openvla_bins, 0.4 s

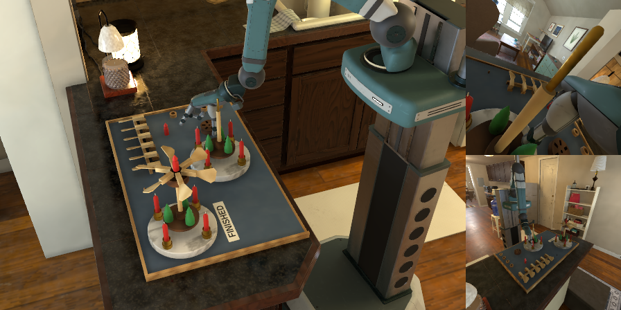R -105 -85 1625, -23 81 54, -95 -31 7, 62, tips 15 -6 124, 15 99 126, 7 43 74. Base. Camera 2008, -1 -76 -65

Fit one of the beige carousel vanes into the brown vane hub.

130 131 130 128 128 128 164 128 128 128 128 128 128 128 128 128 128 128 128
